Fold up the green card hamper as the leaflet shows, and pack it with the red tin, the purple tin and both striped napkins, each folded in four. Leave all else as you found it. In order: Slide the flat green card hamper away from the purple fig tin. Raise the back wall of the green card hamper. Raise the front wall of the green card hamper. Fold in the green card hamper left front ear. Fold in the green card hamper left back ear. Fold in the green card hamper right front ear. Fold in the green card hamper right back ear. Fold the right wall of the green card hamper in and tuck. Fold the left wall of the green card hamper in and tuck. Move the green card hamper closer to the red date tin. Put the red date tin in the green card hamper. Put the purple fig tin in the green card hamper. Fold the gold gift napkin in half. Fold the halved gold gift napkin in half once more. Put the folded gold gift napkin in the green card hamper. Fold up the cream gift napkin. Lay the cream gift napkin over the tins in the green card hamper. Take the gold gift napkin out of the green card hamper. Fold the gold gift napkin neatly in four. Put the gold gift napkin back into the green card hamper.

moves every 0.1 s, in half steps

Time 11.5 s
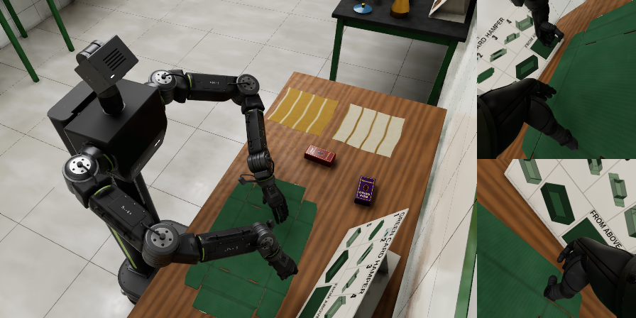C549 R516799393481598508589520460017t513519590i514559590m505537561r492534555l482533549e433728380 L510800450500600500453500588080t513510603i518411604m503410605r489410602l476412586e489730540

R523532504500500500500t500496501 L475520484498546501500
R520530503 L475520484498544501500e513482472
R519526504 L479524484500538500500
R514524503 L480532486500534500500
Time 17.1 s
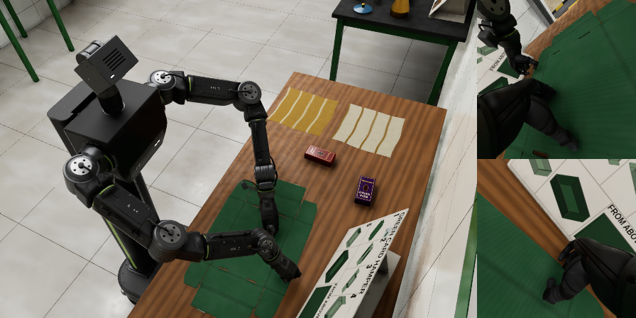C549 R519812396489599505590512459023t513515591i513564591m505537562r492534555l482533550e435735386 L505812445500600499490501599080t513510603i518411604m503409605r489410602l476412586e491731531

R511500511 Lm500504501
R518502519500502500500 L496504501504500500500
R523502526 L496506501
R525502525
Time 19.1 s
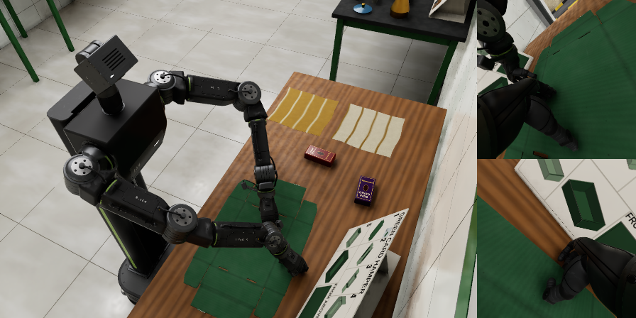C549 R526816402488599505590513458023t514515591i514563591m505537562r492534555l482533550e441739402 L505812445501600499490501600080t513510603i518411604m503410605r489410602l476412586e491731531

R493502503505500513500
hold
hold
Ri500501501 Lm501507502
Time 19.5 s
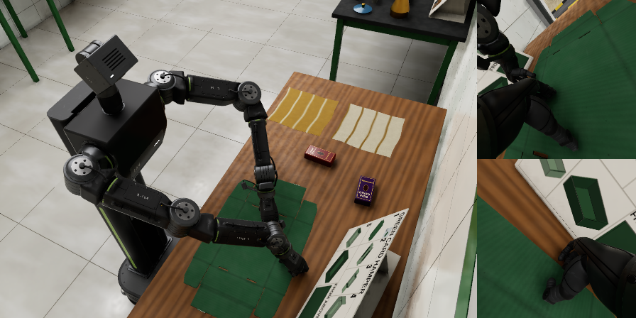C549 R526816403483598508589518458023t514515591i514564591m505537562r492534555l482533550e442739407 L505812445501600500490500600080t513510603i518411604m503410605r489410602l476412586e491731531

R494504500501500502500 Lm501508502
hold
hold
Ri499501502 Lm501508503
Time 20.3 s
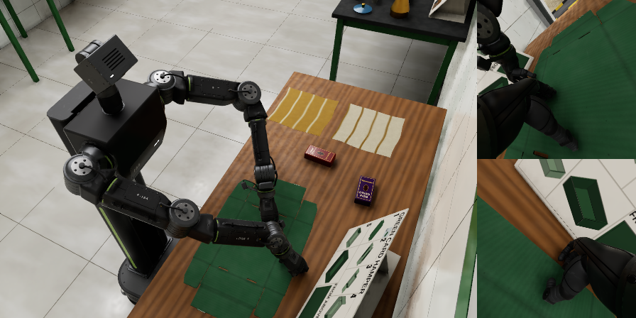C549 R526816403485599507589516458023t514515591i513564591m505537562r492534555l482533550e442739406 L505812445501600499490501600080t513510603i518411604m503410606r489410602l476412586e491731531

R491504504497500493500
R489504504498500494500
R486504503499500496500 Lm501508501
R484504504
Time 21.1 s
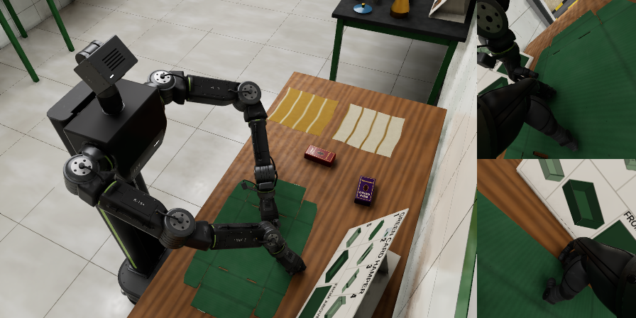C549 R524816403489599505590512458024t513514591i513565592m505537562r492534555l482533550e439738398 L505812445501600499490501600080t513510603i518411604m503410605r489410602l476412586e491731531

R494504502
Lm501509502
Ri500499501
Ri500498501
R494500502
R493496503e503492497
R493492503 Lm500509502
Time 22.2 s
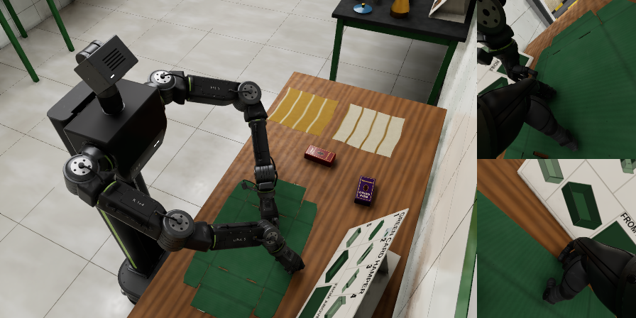C549 R523814404489599505590512458023t513514591i513563592m505537562r492534555l482533550e439736395 L505812445501600499490501600080t513510603i518411604m503411605r489410602l476412586e491731531

R494486502i500499499
R496486501i500501500
R496486501
Lm501508502
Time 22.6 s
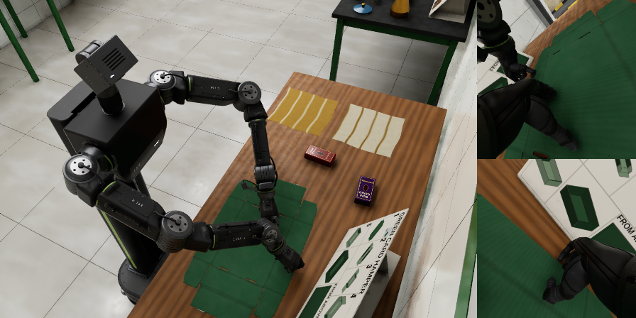C549 R522812404489599505590512458023t513515591i514563592m505537562r492534555l482533550e439735393 L505812445501600499490501600080t513510603i518411604m503411605r489410602l476412586e491731531

Ri500501500
hold
Lm500507502
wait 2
R499502498t498495500i499506500
R502504499499500498500t499492502i499508502
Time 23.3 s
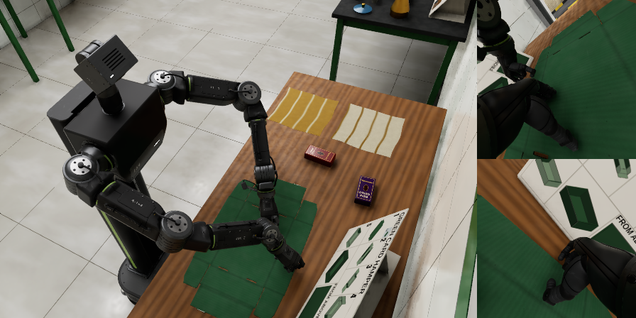C549 R522812404489599505590512458027t512512591i513567592m505537562r492534555l482533550e439735393 L505812445501600499490501600080t513510603i518411604m503411605r489410602l476412586e491731531

R502506499499502496500 L497510503
R504506499
R504506499499500496500
R504504499499500496500 Lm500507501
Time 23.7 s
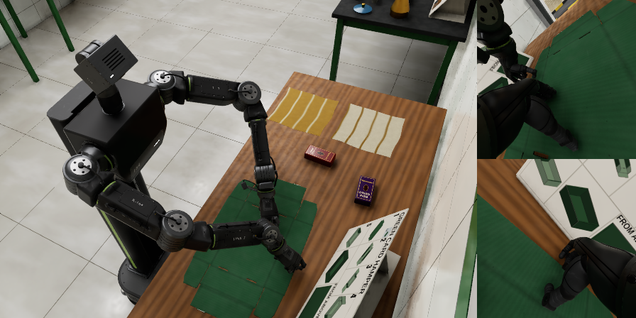C549 R523813404491599504590510458035t512507593i512572594m505537562r492534555l482533550e439736394 L505812445501600499490501600080t513510603i518411604m503411605r489410602l476412586e491731531

R504504499
R501504497 Lm500506501
R499502498499500498500
L495510504m500506502
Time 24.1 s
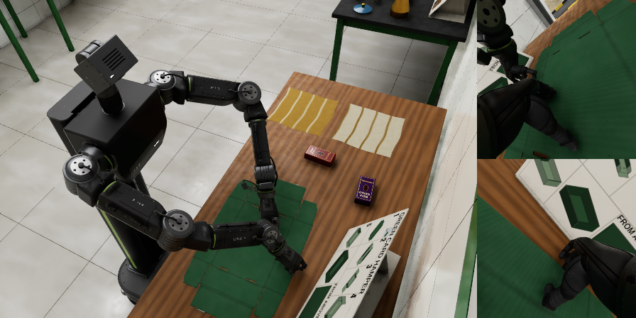C549 R524813404492600504590509458035t512507593i512572594m505537562r492534555l482533550e439736395 L505812445501600499490501600080t513510603i518411604m503411605r489410602l476412586e491731531

R498500501
hold
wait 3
R498502501
R498506501
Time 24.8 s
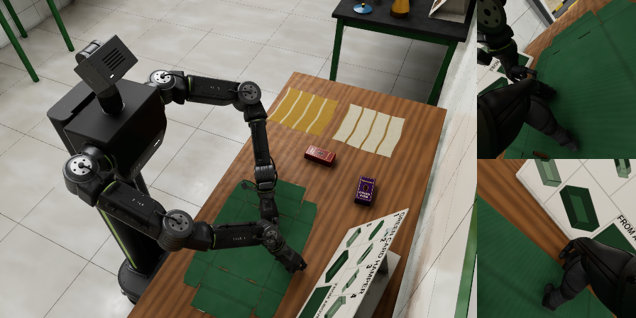C549 R524813404492600504590509458035t512507593i512572594m505537562r492534555l482533550e439736395 L505812445501600499490501600080t513510603i518411604m503410605r489410602l476412586e491731531

R498510501
R496512501
R494510502 Lm500506503
R492506501
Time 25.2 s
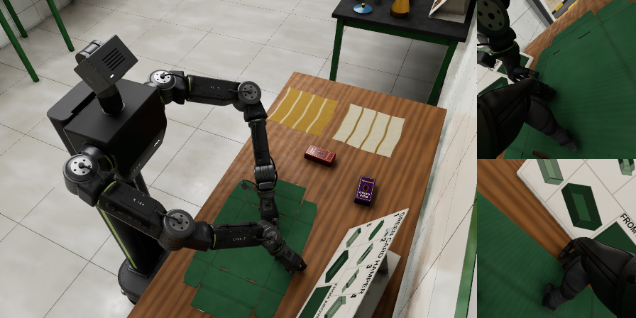C549 R524815404492600504590509458035t512507593i512572594m505537562r492534555l482533550e439737396 L505812445501600499490501600080t513510603i518411604m503410605r489410602l476412586e491731531

R490502502
R486502503
R487502505i500499500
R487502505 Lm501506501
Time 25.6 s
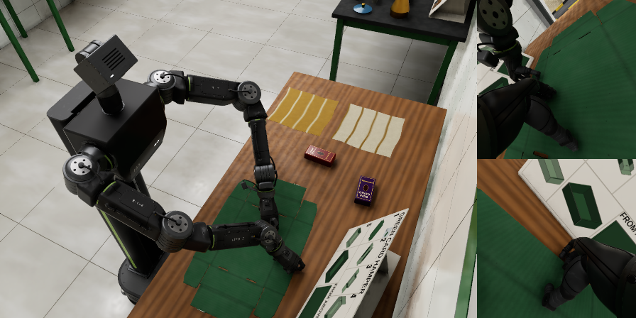C549 R522815405492600504590508458035t512507593i512572593m505537562r492534555l482533550e438737394 L505812445501600499490501600080t513510603i518411604m503410606r489410602l476412586e491731531

hold
hold
hold
Ri500497501
Ri501497501
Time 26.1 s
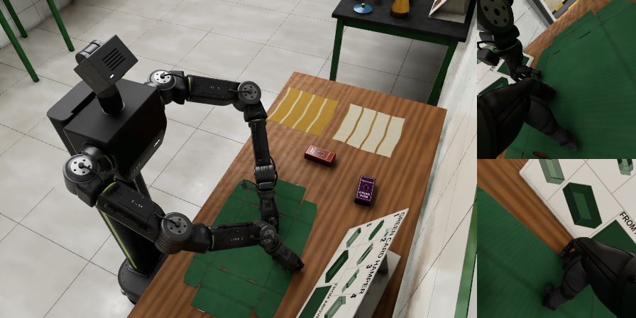C549 R522815405493600504590508458036t512507593i512573594m505537562r492534555l482533550e438737393 L505812445501600499490501600080t513510603i518411604m504410605r489410602l476412586e491731531

Ri501496501
Lm500506502
R496500501
R496498501i500496500
R496496501i500495500
R496494500 Lm500505502
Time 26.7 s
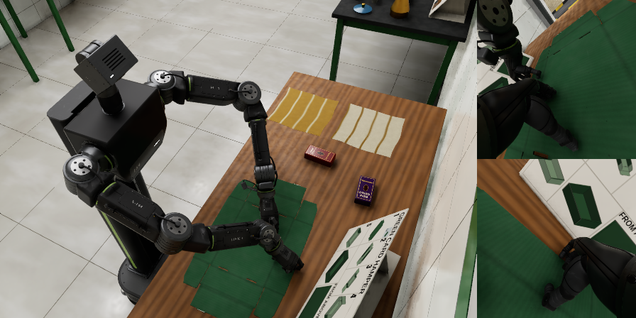C549 R522815405492600504590508458035t512507593i512573594m505537562r492534555l482533550e438737393 L505812445501600499490501600080t513510603i518411604m504411605r489410602l476412586e491731531

R496494500i501495500
R496494500
R496494501
Ri500494499
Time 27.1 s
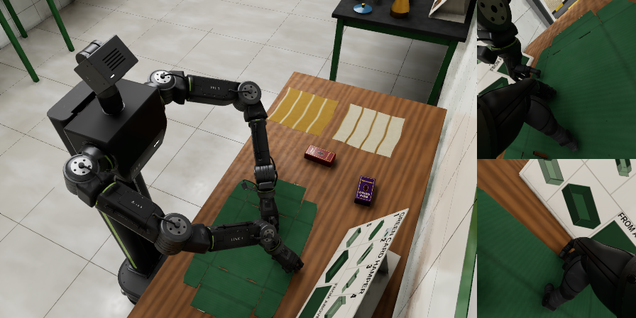C549 R521814405492600504590509458036t512507593i513573594m505537562r492534555l482533550e438737392 L505812445501600499490501600080t513510603i518411604m504411605r489410602l476412586e491731531

hold
Ri500493499
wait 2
R494494500i501492498
R494490500
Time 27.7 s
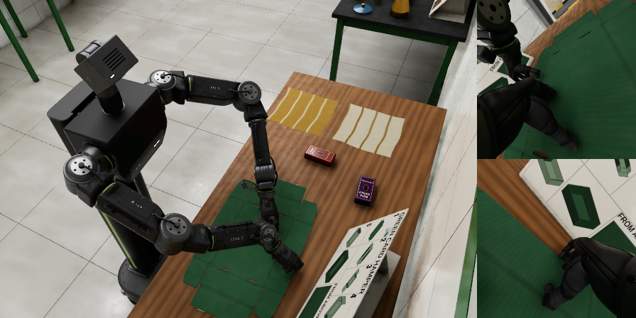C549 R521814405492600504590509458035t512507593i512572594m505537562r492534555l482533550e438736392 L505812445501600499490501600080t513510603i518411604m504411605r489410602l476412586e491731531

R493486503
R494484502i500499500 Lm499504501
R496484501i499504501
R498484501i499505501
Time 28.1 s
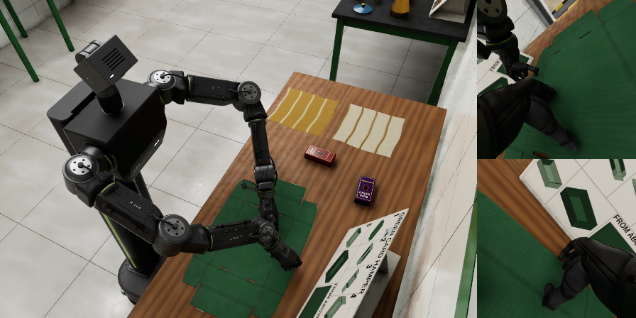C549 R520811406492600504590509458033t512507593i513569593m505537562r492534555l482533550e437735390 L505812445501600499490501600080t513510603i518411604m504411605r489410602l476412586e491731531

R496484500
R494484500i500502500 Lm499504502
R494486500
R494486502
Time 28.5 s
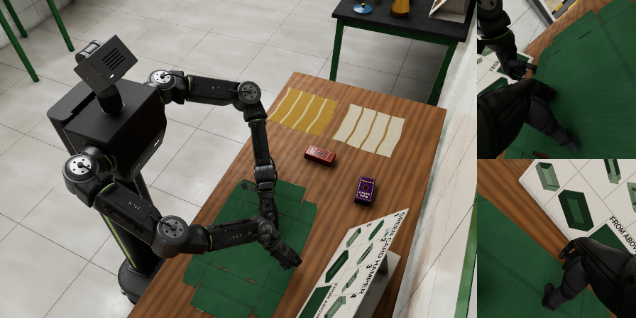C549 R520809406492600504590509458035t512507593i512571593m505537562r492534555l482533550e437734388 L504812445501600499490501600080t513510603i518411604m503411605r489410602l476412586e491731531

R494486502
R494486502e502486493
R494490502
hold
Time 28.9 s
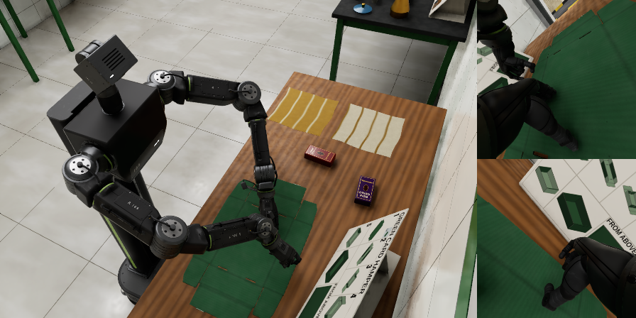C549 R519807406492600504590509458035t512507593i512571593m505537562r492534555l482533550e437732387 L504812445501600499490501600080t513510603i518411604m503411605r489410602l476412586e491731531

Lm499503502
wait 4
R501500497
hold
hold
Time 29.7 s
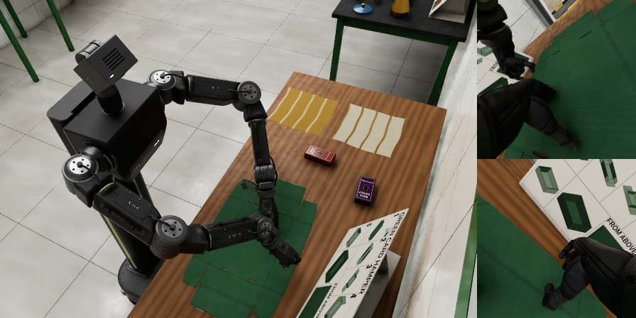C549 R519807406492600504590509458035t512507593i512571593m505537562r492534555l482533550e437732387 L504812445501600499490501600080t513510603i518411604m503411605r489410602l476412586e491731531

hold
Lm499503501
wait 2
R500500496 L498498501
R502500493 L497488503507498502500
R502502489 L490482506505488502500m499503501
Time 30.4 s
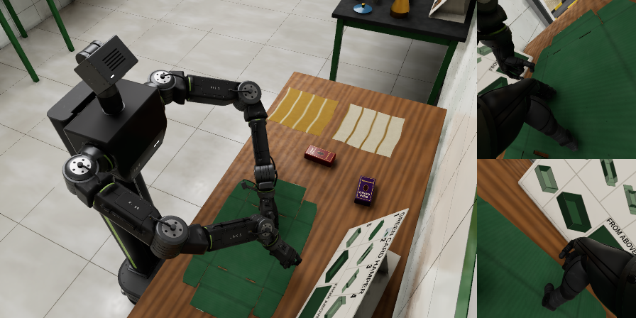C549 R520807405492600504590509458035t512507593i512571593m505537562r492534555l482533550e437732387 L505812445500600501490499599080t513510603i518411604m503412606r489410602l476412586e491731531

R501502487 L480478510504478500500
R500502483 L471482513502466499500m501499500
R500502483 L466490517502458499500m501497499
R501502480 L464496518500454500500
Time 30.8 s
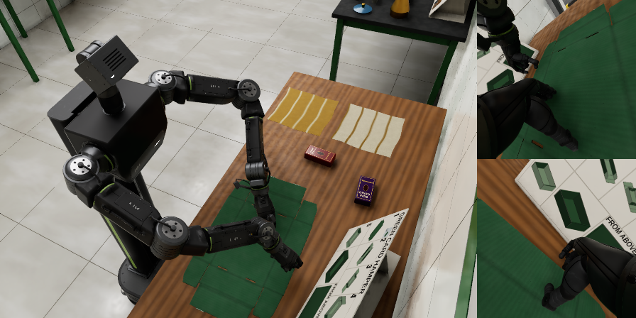C549 R520808403492600504590509458035t512507593i512571593m505537562r492534555l482533550e437732387 L500810448499600502472498596080t513511603i518411604m503411606r489410602l476412586e489732536

R503504480 L466498517500454500500
R503504480500502500500 L466498517500454500500
R503502480 L468498517499454498500e479534519
R502502482 L470498516499458498500
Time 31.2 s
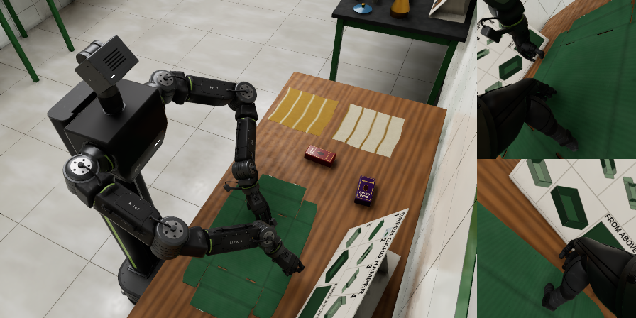C549 R521809399492600504590509457035t512507593i512571593m505537562r492534555l482533550e436733387 L495809450499600502449498586080t513511603i518411604m503410605r489410602l476412586e486739541

R502502484 L473502515499462498500
R501502487 L480510510500474500500
R500500489 L485520506500484500500
R500500489 L493522503500492500500
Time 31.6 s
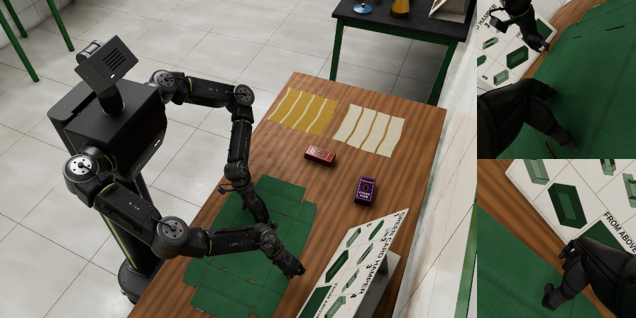C549 R522809397492600504590509457035t512507593i512571593m505537562r492534555l482533550e437733387 L492811452499600501437498578080t513511603i518411604m503410605r489410602l476412586e483743542

R499500492 L494520502
R498500494
hold
L498508501
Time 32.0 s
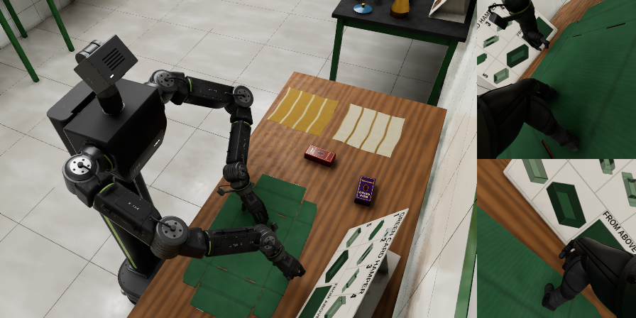C549 R522809396492600504590509457035t512507593i512571593m505537562r492534555l482533550e436733388 L492812452500600500436500577080t513511603i518411604m503409604r489410602l476412586e482744542

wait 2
Lm500501502
B499500500
Lm500501502 B492500499
B479501498
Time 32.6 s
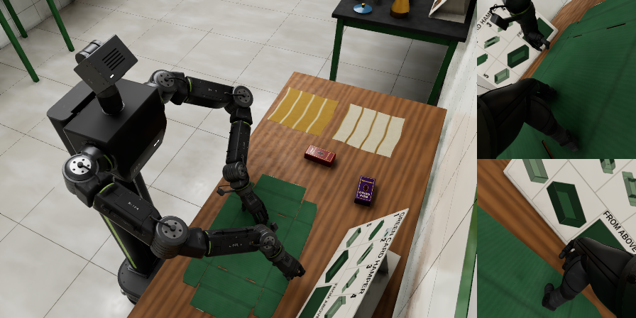C549 R521810397492600504590509457035t512507593i512571593m505537562r492534555l482533550e435733388 L492812452500600500436500577080t513511603i518411604m502409605r489410602l476412586e481744542

Lm501503501 B463502496
Lm503508502 B451503495
Lm504513503 B443503495
R494494502 Lm503513503 B441503495
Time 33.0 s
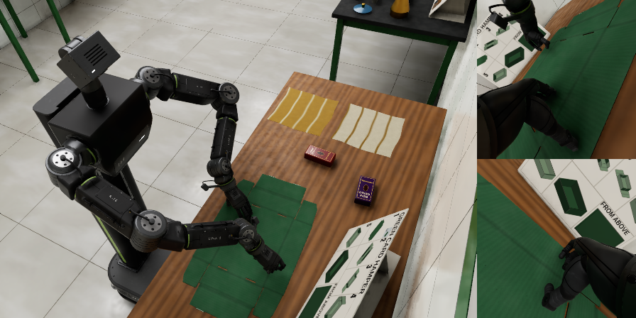C549 R503809404492600504589509456035t512507593i512571593m505537562r492534555l482533550e417733395 L474813460500600500437500578080t513510603i518410604m503405604r489410602l476412586e465745550

Lm502512502 B443503495
Lm501511502 B451502495
Lm501510502 B462502496
B476501498
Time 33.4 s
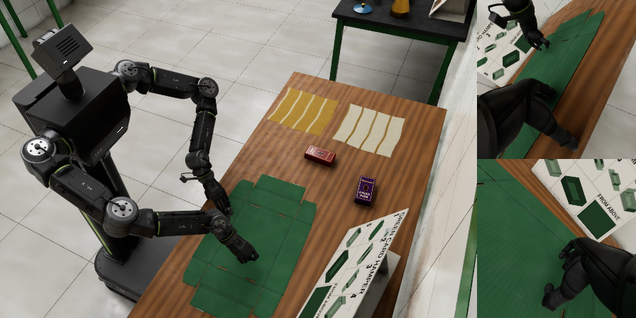C549 R483809412492600504589509455035t512507593i512571593m505537562r492534555l482533550e398733406 L455812469500600500438500579080t513510603i518411604m504409605r489410602l476412586e448744558

hold
hold
Lm500509502
hold
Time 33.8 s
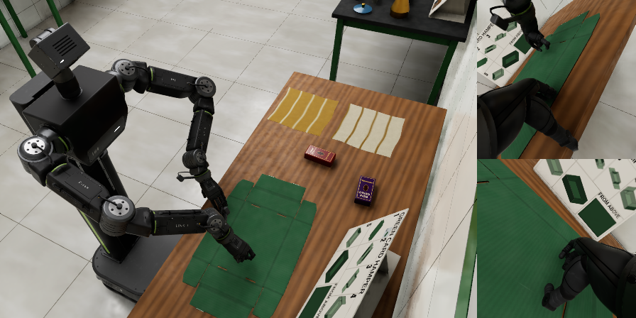C549 R482810412492600504589509455035t512507593i512571593m505537562r492534555l482533550e396733407 L454812469500600500438500579080t513510603i518411604m505415605r489410602l476412586e446744559

Lm499503501
Lm499502501
Lm499503501
Lm499503501
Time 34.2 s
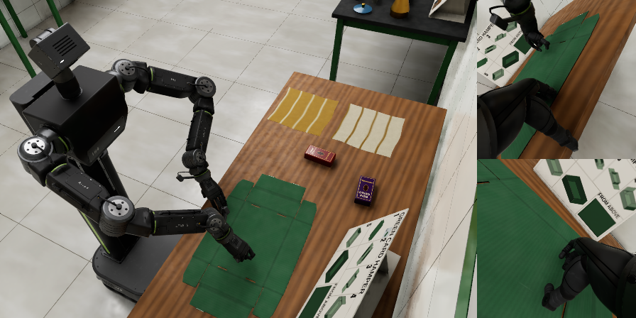C549 R481809413492600504589509455035t512507593i512571593m505537562r492534555l482533550e396733407 L453812469500600500439500579080t513511603i518411604m504413605r489410602l476412586e446744559

Lm499502501
hold
Lm499501502
Lm499501502
Lm499500501
L500500500500500500500
L507492495m498499501
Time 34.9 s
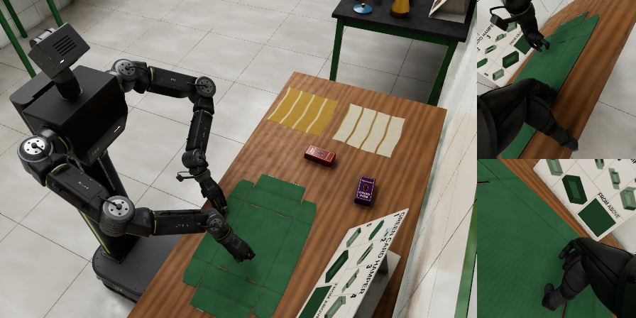C549 R481809413492600504589509455035t512507593i512571593m505537562r492534555l482533550e396733407 L453812469501600500439501579080t513511603i518411604m504413606r489410602l476412586e445744559

L516484492
L534476483m499498500
L552472474m501499499
L570478465
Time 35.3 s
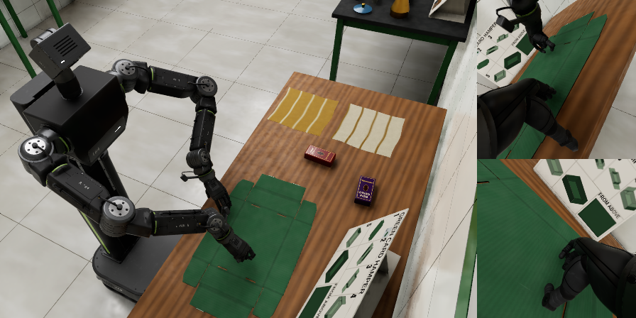C549 R481809413492600504589509455035t512507593i512571593m505537562r492534555l482533550e395733406 L459809466500600500439500579080t513511603i518411604m503411606r489410602l476412586e447743558

L584486457501498502500m501499499
L591494452e521480438
L593496451503496501500
L593496451
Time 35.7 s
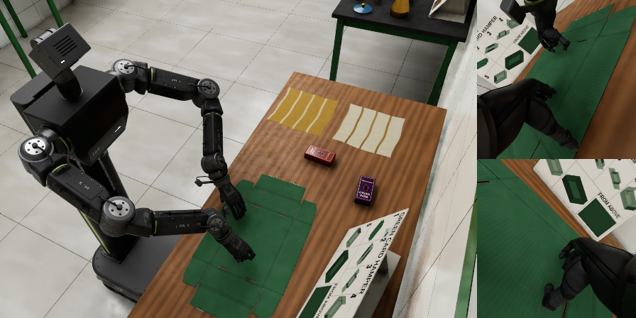C549 R481809413492600504589509455035t512507593i512571593m505537562r492534555l482533550e395733406 L473808459499600501438498578080t513511603i518411604m503410605r489410602l476412586e450740549

L591496452
L583496455499498498500
L577498460499498498500
L559508469
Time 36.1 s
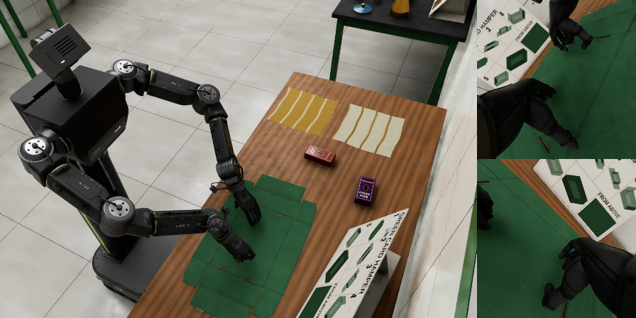C549 R481809413492600504589509455035t512507593i512571593m505537562r492534555l482533550e395733406 L487808452498600501437498578080t513511603i518411604m503410605r489410602l476412586e452738538

L540522480499498498500
L520530490
L507528497
L502520499
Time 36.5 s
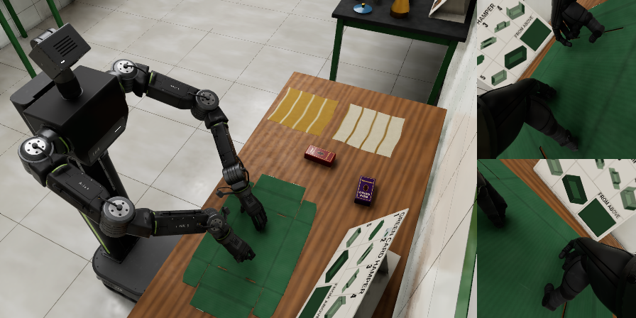C549 R481809413492600504589509455035t512507593i512571593m505537562r492534555l482533550e395733406 L491812450499600501436499577080t513511603i518411604m504411605r489410602l476412586e450739532

hold
hold
hold
L491508505
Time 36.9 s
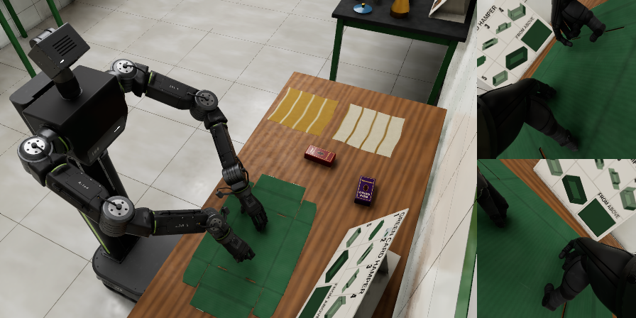C549 R481809413492600504589509455035t512507593i512571593m505537562r492534555l482533550e395733406 L491812450500600500436500577080t513511603i518411604m504412605r489410602l476412586e450740532

L484508508e501498504
L475508514m499498501
L472506515
L469506514m501503502
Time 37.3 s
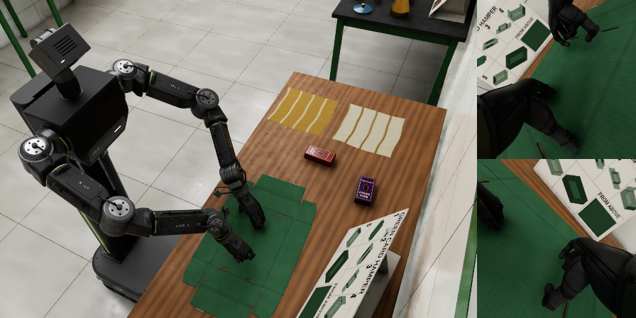C549 R481809413492600504589509455035t512507593i512571593m505537562r492534555l482533550e396733406 L489813451501600500436500577080t513511603i518411604m502404604r489410602l476412586e450740534

L471504513m502507502
L473504513m502509502
L476504511m502510502
L482506509m502511502
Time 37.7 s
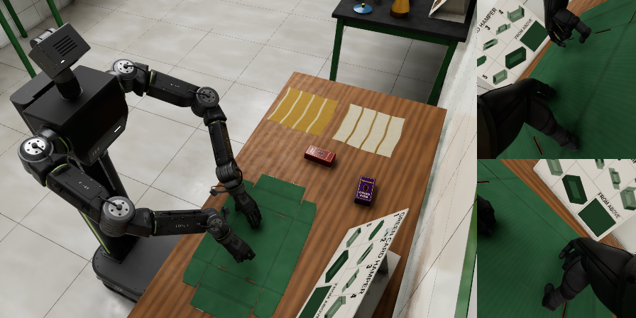C549 R481809413492600504589509455035t512507593i512571593m505537562r492534555l482533550e395733406 L485813453500600500436500577080t513510603i518411604m503405604r489410602l476412586e450740537

Lm502511503
Lm501512503
L493506505503500503500m501513503
Lm501514502
Lm502515502
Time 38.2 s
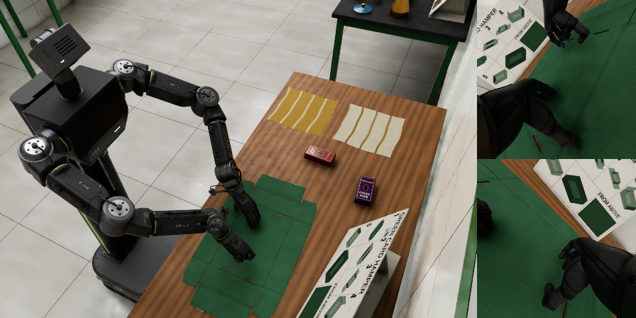C549 R481809413492600504589509455035t512507593i512571593m505537562r492534555l482533550e395733406 L485812453500600500436500577080t513511603i518411604m503408604r489410602l476412586e450740538

L495506504
R499494496t500495506i500506507 L498498507m501514502
R498484488t500492511i500511512 L502488510
R497472475t500486509i500512509 L513470517m500512502
R497462465t502487504i501508503 L523452521503498503500
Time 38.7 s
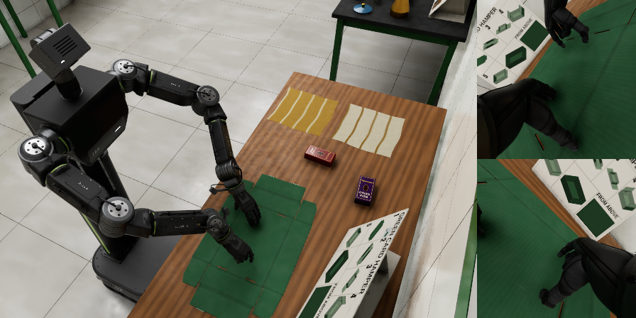C549 R481808411492600504589509454050t512498603i512584604m505537562r492534555l482533550e395732405 L486811454500600501436499577080t513510603i518411604m504420606r489410602l476412586e451739539

R497454452t501492500i501505499 L539440528501494502500m499494500
R495450438 L555438537501490502500m499490499
R495450425t499499500 L569444546501484502500m499491499e515458518
R491456416500498500500i500501500 L581450550503480503500m500495499e511466511
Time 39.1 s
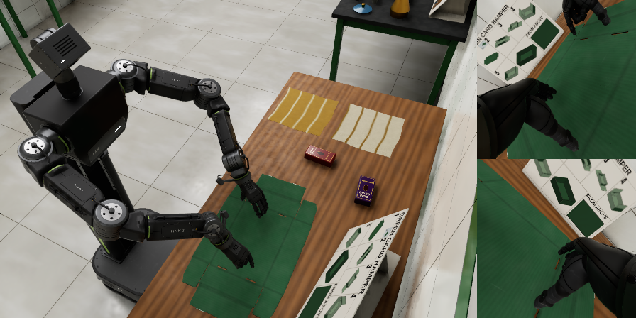C549 R481800402492600504589509455060t513490603i513588604m505537562r492534555l482533550e393729400 L493802459498600501433498574080t513511603i518411604m503413606r489410602l476412586e453734543

R491460409 L589456554503476503500e510470503
R489462406500498500500 L589460554503474503500e507476497
R488464406500498500500 L591460553503474503500
R488466408 L589460554503474503500
